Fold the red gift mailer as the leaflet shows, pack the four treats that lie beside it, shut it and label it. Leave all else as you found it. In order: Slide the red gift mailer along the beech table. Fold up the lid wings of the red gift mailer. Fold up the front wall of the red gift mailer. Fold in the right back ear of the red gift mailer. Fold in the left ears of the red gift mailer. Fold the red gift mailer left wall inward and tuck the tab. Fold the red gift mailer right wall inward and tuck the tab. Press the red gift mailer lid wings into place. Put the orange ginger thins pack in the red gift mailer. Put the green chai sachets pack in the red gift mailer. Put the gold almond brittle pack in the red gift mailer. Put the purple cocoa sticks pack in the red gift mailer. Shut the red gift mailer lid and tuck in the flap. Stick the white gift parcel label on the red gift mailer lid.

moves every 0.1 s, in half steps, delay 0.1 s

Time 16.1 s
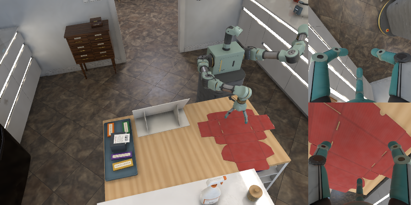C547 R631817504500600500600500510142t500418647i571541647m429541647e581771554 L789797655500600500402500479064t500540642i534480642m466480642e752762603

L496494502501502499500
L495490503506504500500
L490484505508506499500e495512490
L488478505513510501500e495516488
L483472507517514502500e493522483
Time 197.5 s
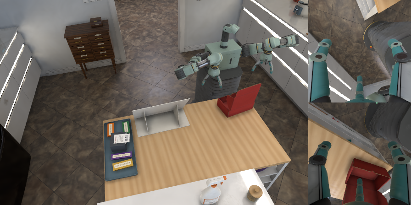C547 R597801583500600500598500521142t500418647i570541647m429541647e533769579 L705795611500600500402500478142t500581646i570459647m429459647e765754643

B501475500
B501471500
B501466500
B501462500
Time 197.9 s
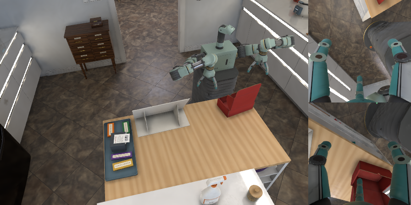C547 R587801580500600500598500521142t500418647i570541647m429541647e524769577 L695795608500600500402500478142t500581646i570459647m429459647e755754641

B501458500
R496498502 B501455500
B501451500
B501447500
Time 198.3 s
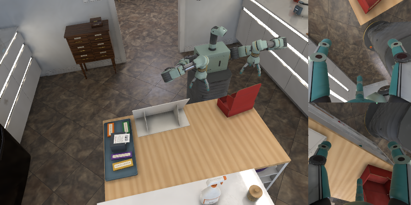C547 R570801576500600500598500521142t500418647i570541647m429541647e507769573 L678795604500600500402500478142t500582646i570459647m429459647e739754637

B501443500
B502440500
B502437500
B502434500
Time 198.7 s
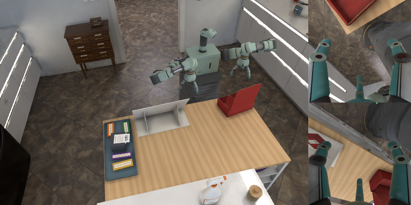C547 R547801570500600500598500521142t500418647i570541647m429541647e485768567 L655795599500600500402500478142t500581646i570459647m429459647e717754631

B501432500
B502430500
B502428500
B502426500
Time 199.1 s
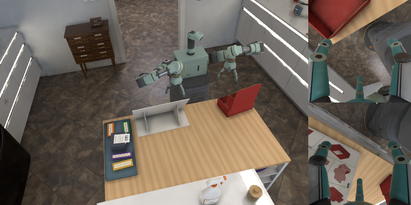C547 R519801563500600500598500521142t500418647i570541647m429541647e458768560 L627795592500600500402500478142t500581646i570459647m429459647e690754625

B502424500
B502423500
B502422500
B502421500
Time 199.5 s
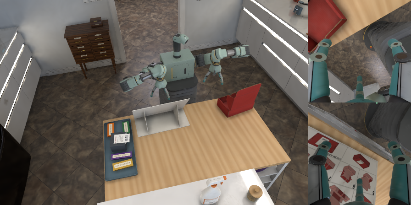C547 R489801555500600500598500521142t500418647i570541647m429541647e428768553 L597795584500600500402500478142t500581646i570459647m429459647e660754617

B502420500
B502421500
B502421500
L500498503 B502421500
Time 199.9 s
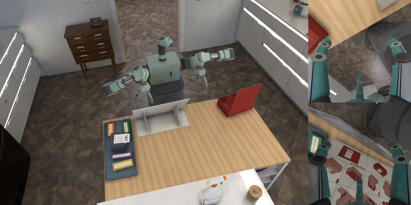C547 R457801548500600500598500521142t500418647i570541647m429541647e397768545 L565795576500600500402500478142t500582646i570459647m429459647e628754609

B502422500
B502423500
B501424500
B501425500
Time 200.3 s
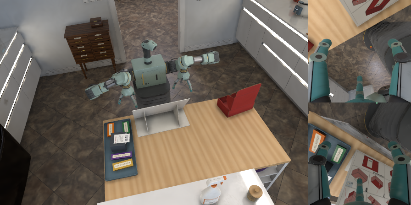C547 R426801540500600500598500521142t500418647i570541647m429541647e366768537 L534795569500600500402500478142t500582646i570459647m429459647e597754602

B502427500
B502429500
B502432500
B502435500
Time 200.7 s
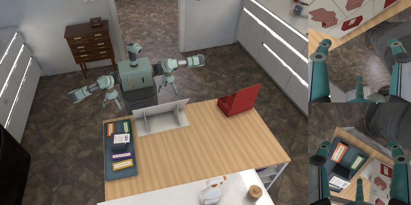C547 R397801533500600500598500521142t500418647i570541647m429541647e336768530 L505795561500600500402500478142t500582646i570459647m429459647e568754595

B502437500
B501440500
B501443500
B501446499
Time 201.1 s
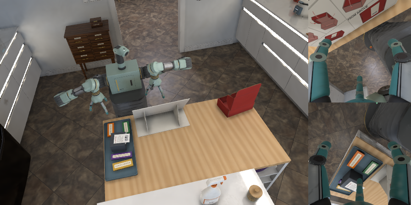C547 R372801527500600500598500521142t500418647i570541647m429541647e311768524 L480795555500600500402500478142t500582646i570459647m429459647e542754588

B501450500
B501454500
B501458500
B501461500
